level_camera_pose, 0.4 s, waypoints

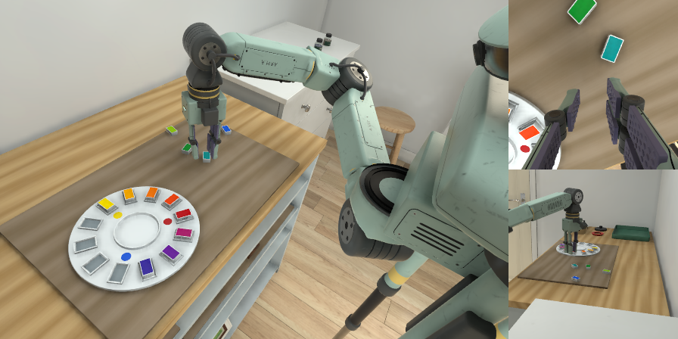R -68 458 557, 0 100 -1, 90 0 44, 30. Base. Camera 543, 8 67 74, 99 -12 0
R483615389500600499590500544030 B500500500

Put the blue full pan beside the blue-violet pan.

R493618430500600500590500543030
